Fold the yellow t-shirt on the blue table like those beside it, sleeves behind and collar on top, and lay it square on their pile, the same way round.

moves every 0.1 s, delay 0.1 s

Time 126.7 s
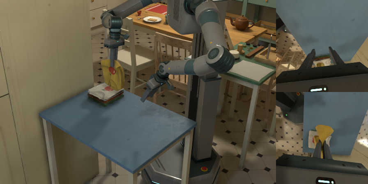C529 R464733747493599492433489426008e456685834 L512756689463587533433500426060e590660612

hold
hold
hold
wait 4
R498499501498500501500
R494499501497500502500
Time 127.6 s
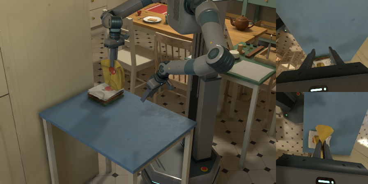C529 R464733747493599492433489426008e456685834 L512756689463587533433500426060e590660612

R490499501496500504500
R488499501495501505500
R485499500493501506500
R484499500492500506500
R482499500492500507500
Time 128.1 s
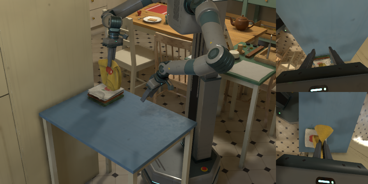C529 R458733747486598485434480428008e456685838 L512756689463587533433500426060e590660612

R480499499492500507500
R478500498491500508500
R477501497490500509500 L501499501
R477502497489500510500
R477502496489500510500e507505521
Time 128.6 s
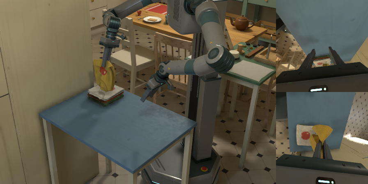C529 R449733746476593473437464431008e458687846 L512756689463587533433500426060e590660612

R477503495488500510500e508506520
R478505494488500510500e510508519
R480508493488500511500
R482509493488500511500
R487513494488500510500
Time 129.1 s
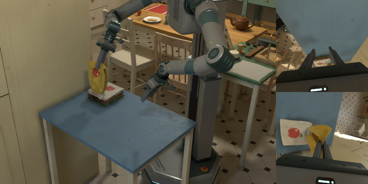C529 R439736743462583459444444439007e462690854 L512755689463587533433500426060e590660612

R490515495489500510500
R494517496489500510500
R497519498490500509500
R500520500490500508500
R502520502491500508500e523519513
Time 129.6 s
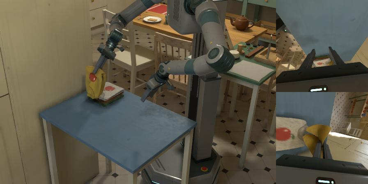C529 R436743740452570447453428448007e471699861 L512756689463587533433500426060e590660612

R504520504493500507500
R505519506494500506500
R506517506495500505500
R506515506495500504500
R505513506496500503500
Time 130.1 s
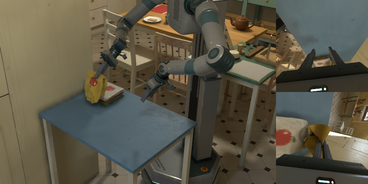C529 R437752742446560441460420456007e480706866 L512755690463587533433500426060e590660612

R504511506497500503500
R503507504
R503503503
hold
R501499501499500500500
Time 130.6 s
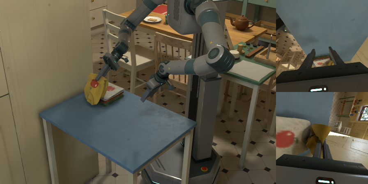C529 R438756743444556439463417458007e486710869 L512755690463587533433500426060e590660612

hold
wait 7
R500496501501500500500
R499492500501500499500
R498488498502500498500e486490494
R497485497503500497500e483488493
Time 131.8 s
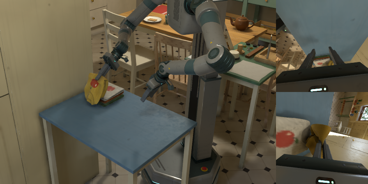C529 R438755743445557439462418458007e486709869 L512755690463587533433500426060e590660612

R497482496503500497500e480487491
R497481496504500497500
R496480495504500496500
R494478494505500496500
R492478492505500495500
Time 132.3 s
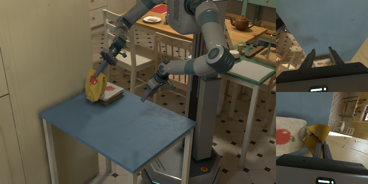C529 R437748741447562442458422454007e478704865 L512756690463587533433500426060e590660612

R491478490505500495500
R490480489505500495500
R489483488505500496500e478482477
R488487486504500497500
R486490486503500497500
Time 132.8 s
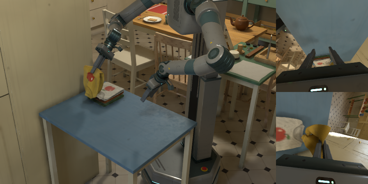C529 R432739736452570447453429448007e468698857 L512756689463587533433500426060e590660612

R487494486503500498500
R487495487502500498500
R490497488
R491497490501500499500
hold
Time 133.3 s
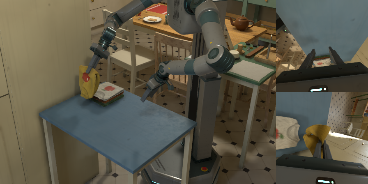C529 R426737730455574450450432445007e463694849 L512756689463587533433500426060e590660612

hold
R500499501
hold
hold
hold
